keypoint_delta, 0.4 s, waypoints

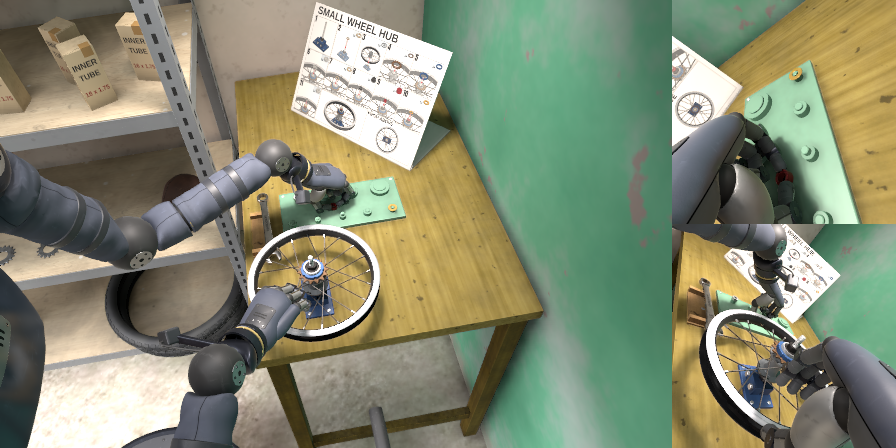R -149 782 434, 13 94 32, 36 -34 87, 40, tips 15 20 124, 21 75 125, 4 74 126, -12 75 122, -27 77 109. L -62 890 774, 2 100 1, -92 2 -40, 3, tips 18 -33 106, 18 -59 108, 7 -44 70, -10 -40 62, -21 -40 56. Base. Camera 897, -5 77 63, 100 6 0

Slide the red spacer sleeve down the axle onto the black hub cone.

R499500500500502496503499503t500499500i500500500m500500500r500499500l500500500 L500499500504501502496501499t501492496i502510496m500500496r500500496l500500498 B500500500
